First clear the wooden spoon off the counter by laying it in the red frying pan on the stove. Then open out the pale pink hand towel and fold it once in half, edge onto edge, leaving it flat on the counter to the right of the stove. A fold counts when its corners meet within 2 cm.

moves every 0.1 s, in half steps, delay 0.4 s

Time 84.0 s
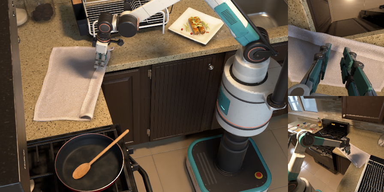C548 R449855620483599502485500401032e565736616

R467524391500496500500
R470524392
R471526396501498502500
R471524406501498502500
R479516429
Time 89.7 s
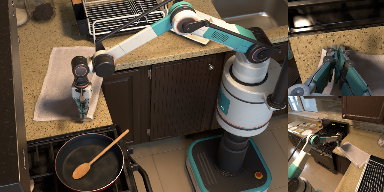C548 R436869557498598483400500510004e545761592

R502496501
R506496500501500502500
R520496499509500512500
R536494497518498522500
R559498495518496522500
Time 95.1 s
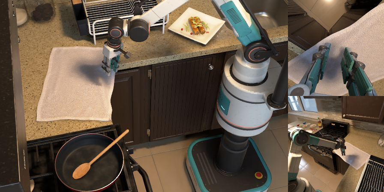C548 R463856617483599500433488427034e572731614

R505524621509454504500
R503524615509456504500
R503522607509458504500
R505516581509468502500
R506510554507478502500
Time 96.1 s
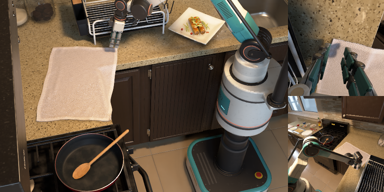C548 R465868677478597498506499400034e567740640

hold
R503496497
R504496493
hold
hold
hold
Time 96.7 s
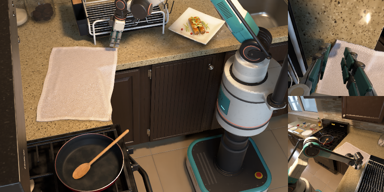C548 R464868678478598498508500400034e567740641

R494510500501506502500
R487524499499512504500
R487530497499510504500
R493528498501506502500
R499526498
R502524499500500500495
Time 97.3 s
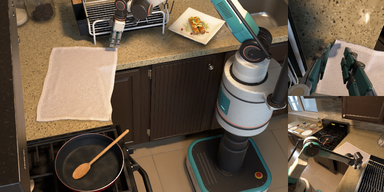C548 R464869678478597499506500400034e566741641

R501512498
R503502495500500500489
R503500495
R501500496501500502495
R503500495
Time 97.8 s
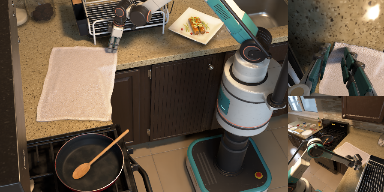C548 R462878678476597500501500400034e561746642

R503498495
hold
R501500498
R502500499500500500491
R502498499500500500491
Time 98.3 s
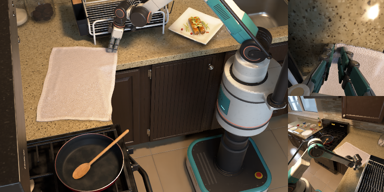C548 R462878677475597499501500400018e561746642

R502498499
R502498499502500499495
hold
hold
hold
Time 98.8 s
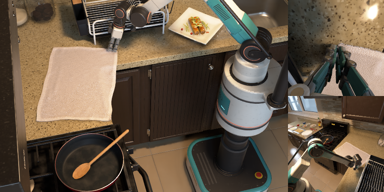C548 R462878676476597499501499400008e561746642

hold
R503494497
R503474487
R502452477
R503444472
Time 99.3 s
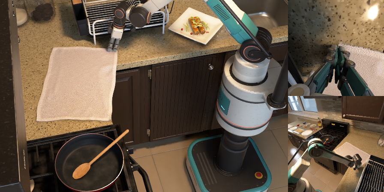C548 R462878676476597500501500400004e561746641

R504450474
R502472483
R500490494
hold
hold
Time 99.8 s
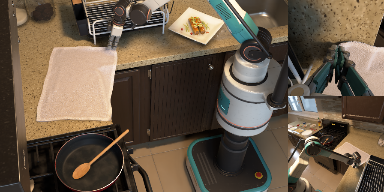C548 R462869672476597500501500400004e566739637

R504496499
hold
hold
hold
R501478481499500498500
R500456461499500496500
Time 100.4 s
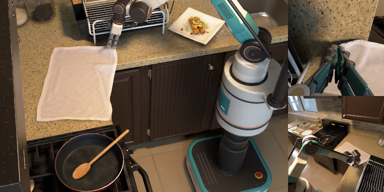C548 R462867671476597500501500400004e566739637

R498434436500500494500
R494420423500500492500
R494412415500500492500
R494408413499500490500
R493406411499500490500
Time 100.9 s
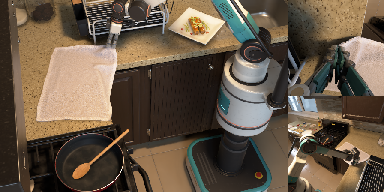C548 R461859663479598500500500400004e569735632

R495406410499500490500
R495408410499500490500
R493408411499502490500
R493410411499502490500
R495418408500500492500
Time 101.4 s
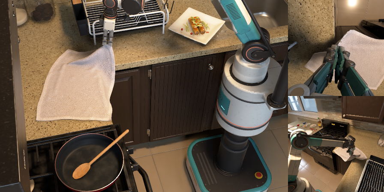C548 R459837642488599500500500400004e575729623

R497452402498500492500
R498492397498500494500
R496534406499500496500
R500564421
R503578431
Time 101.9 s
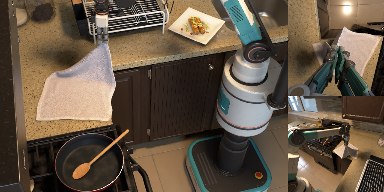C548 R457814617497600500499500400004e578727614

R503580431498502501500
R503580431
R501578434
R501578432
R501578432
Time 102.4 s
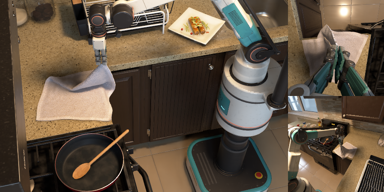C548 R456829593500600500499500400004e572731606

R503578433
R502572437
R502556452500502500500
R502538468
R502518485
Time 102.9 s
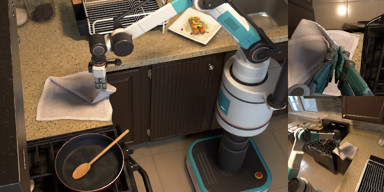C548 R455852574499600500498500400004e564738598

hold
hold
hold
hold
hold
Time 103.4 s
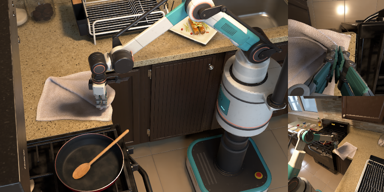C548 R456864564500600500497500400004e558746592

R501496504
hold
R501498504
hold
hold
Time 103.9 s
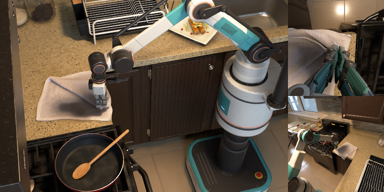C548 R455864564500600500497500400004e558746592

hold
hold
hold
hold
hold
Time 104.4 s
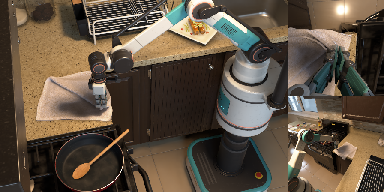C548 R455864565500600500497500400004e558746592

hold
hold
hold
hold
hold
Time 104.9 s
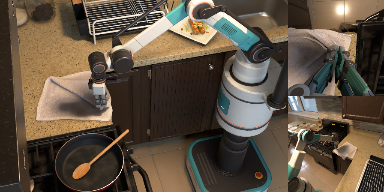C548 R455864565500600500497500400004e558746592

hold
R508518490500496500500
R512538476
R513546472500496500500
R514544474499494498500
R511538480
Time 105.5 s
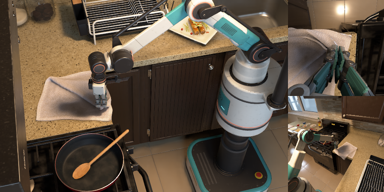C548 R455864565500600500497500400004e558746592

R509530487500500500511
R505514495
R502498499498500501520
R501494502
R501494502
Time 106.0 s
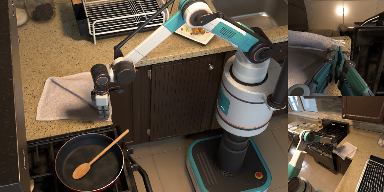C548 R458876558500600500501500400004e554751588

hold
hold
hold
hold
hold
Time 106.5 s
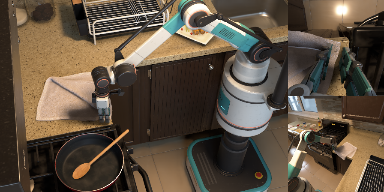C548 R459877557500600500501500400026e554752587

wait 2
R502474501
R503448503
R500424516501498502500
R495416536501496504503
R487434570500494508500
R478460597499492513506
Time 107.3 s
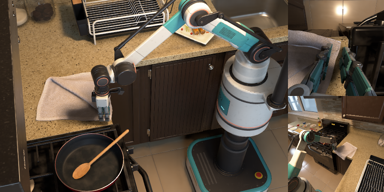C548 R459874556500600500501500400026e555750587

R475476610498490515500
R476482612500490515500
R478488611500490515500
R476498612499490513500
R475508610500492508500
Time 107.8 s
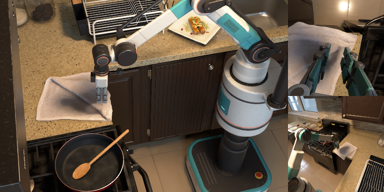C548 R455858573493600499506500400032e562740595

R475516608501492504503
R474524606502490501500
R473530602500490500500
R476530597500492500500
R478528589500492500500
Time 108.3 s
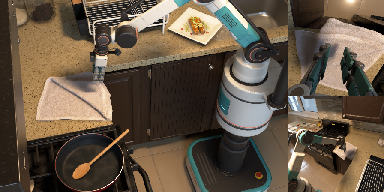C548 R448858604483598497516500401032e563738608

R484522566
R491514544502496501500
R497504521
hold
hold
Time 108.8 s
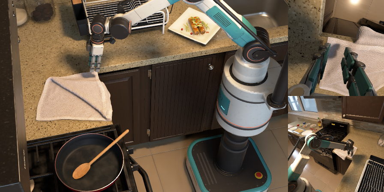C548 R440867632484599495524499403035e554747622

hold
hold
hold
R503496495
hold
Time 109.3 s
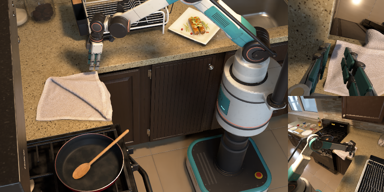C548 R440868635483598496525500403035e553748623

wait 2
R497510495498506501500
R491524490498512499500
R491530490499510498500
R494530493500506500500
R499528496
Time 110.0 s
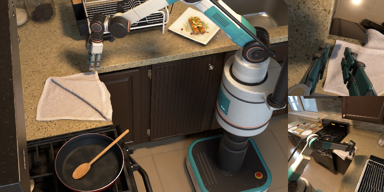C548 R440869634483598496524500403035e553749623

R501524498500502500494
R501512496
R503502495500500500488
R503500495
R503498495501500502483
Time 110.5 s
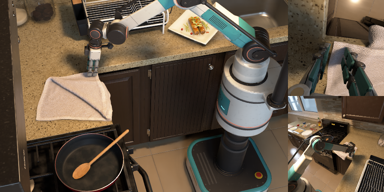C548 R438877632483599496518499402035e549754622

R503500495
hold
R501498498
R502498499500500500491
R502500499500500500491
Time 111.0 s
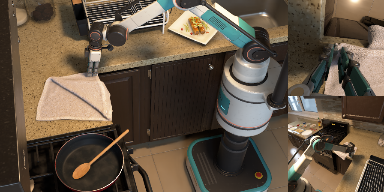C548 R438878631483598496518499402018e548755622

R502498499500500500495
hold
hold
hold
R499484496
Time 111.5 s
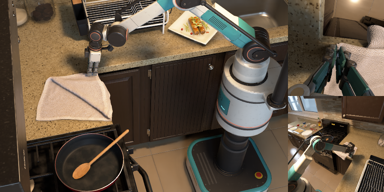C548 R438878631483599496518499402006e548755622

R492462486
R486448479
R486448479
R492460486
R498480492
hold
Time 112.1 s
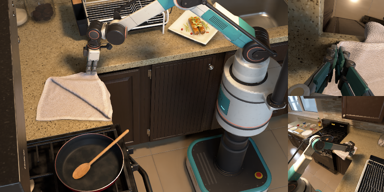C548 R436872628484599496518499402005e550753620

hold
hold
hold
R493478487499510502500
R478456473497522503500
R465434455495534503500
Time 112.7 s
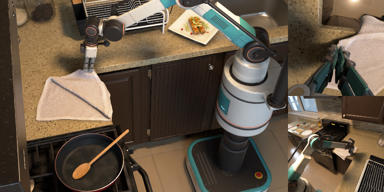C548 R434867626483599496518499402005e551751619

R457418445491544504500
R453410438489548505500
R451406439489550507500
R448406437489550507500
R450410437489550507500
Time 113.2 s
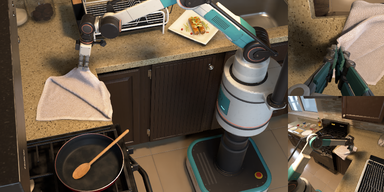C548 R428857619481598496498496400005e551750617

R447426433487554507500
R446450429486558508500
R449492431480556511500
R454530434473552515500
R459556440471548516500
